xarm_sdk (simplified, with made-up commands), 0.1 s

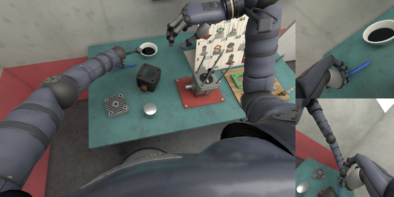R 420 -202 379, 11 41 -91, 24 87 42, 26, tips 15 27 124, 24 67 126, 6 68 125, -10 40 66, -21 39 59. L 686 -22 29, 0 0 -100, -100 -7 0, 7, tips 15 -35 125, 24 -57 126, 6 -58 125, -10 -42 56, -22 -42 51. Base. Head -16 63. Camera 111 -18 687, 43 -12 -89, -27 -96 0
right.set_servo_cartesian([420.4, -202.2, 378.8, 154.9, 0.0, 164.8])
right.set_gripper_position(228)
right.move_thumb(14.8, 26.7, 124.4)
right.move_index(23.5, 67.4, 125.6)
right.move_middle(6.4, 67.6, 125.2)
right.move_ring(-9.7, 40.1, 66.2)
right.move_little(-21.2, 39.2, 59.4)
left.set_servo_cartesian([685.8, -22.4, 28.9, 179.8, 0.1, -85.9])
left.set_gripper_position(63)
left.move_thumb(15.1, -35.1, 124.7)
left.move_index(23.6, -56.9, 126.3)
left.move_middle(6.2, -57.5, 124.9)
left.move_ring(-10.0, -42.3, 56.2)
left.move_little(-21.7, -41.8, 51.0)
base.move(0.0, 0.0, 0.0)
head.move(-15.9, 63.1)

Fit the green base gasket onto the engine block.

right.set_servo_cartesian([420.3, -201.8, 378.8, 154.9, 0.0, 164.8])
right.set_gripper_position(229)
right.move_thumb(15.0, 26.9, 124.4)
right.move_index(23.5, 66.7, 125.6)
right.move_ring(-9.7, 40.0, 66.2)
right.move_little(-20.9, 39.2, 59.3)
left.set_servo_cartesian([684.8, -23.1, 10.7, 180.3, 0.1, -86.0])
left.set_gripper_position(0)
left.move_thumb(17.1, -51.1, 119.5)
left.move_index(21.8, -47.8, 123.2)
left.move_middle(6.3, -51.5, 122.5)
left.move_ring(-10.1, -42.5, 56.2)
left.move_little(-21.0, -41.0, 51.4)
base.move(-0.1, 0.0, 0.0)
head.move(-16.0, 63.1)
